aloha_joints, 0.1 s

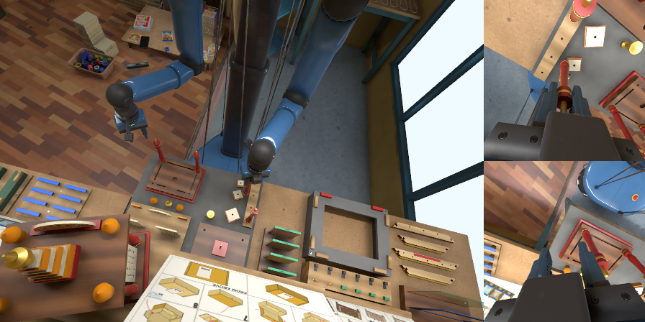R joints 23 -10 121 -1 -110 121, 340 -329 1000, 0 -1 -100, -58 81 -1, 43. L joints -16 -3 112 0 -108 38, 395 125 985, 0 1 -100, 37 -93 -1, 23. Torso joints 845. Base. Camera 764 65 1822, -47 1 -89, -22 97 13
[-0.285, -0.060, 1.946, -0.007, -1.890, 0.662, 0.24, 0.405, -0.175, 2.106, -0.009, -1.928, 2.112, 0.46, 0.845, 0.000, 0.000, 0.000]

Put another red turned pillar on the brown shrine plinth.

[-0.394, 0.018, 1.881, -0.001, -1.903, 0.908, 0.00, 0.406, -0.175, 2.105, -0.009, -1.928, 2.111, 0.46, 0.845, 0.000, 0.000, 0.000]
